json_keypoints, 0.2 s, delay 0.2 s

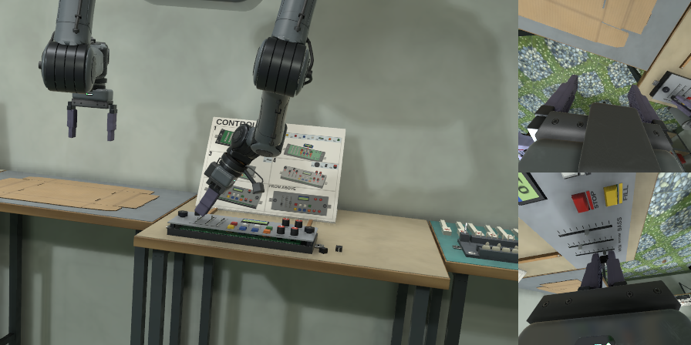R 154 -26 66, 6 49 -87, -99 12 0, 15. L 253 300 215, 0 0 -100, 0 -100 0, 94. Base. Camera -1247 -235 401, 99 5 -16, 7 -99 8
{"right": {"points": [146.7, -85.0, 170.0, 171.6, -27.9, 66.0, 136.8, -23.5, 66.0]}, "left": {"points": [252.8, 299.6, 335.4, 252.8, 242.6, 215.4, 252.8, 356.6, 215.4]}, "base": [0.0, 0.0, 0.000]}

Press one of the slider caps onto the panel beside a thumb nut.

{"right": {"points": [146.6, -85.0, 159.7, 164.1, -27.0, 55.6, 144.3, -24.5, 55.6]}}
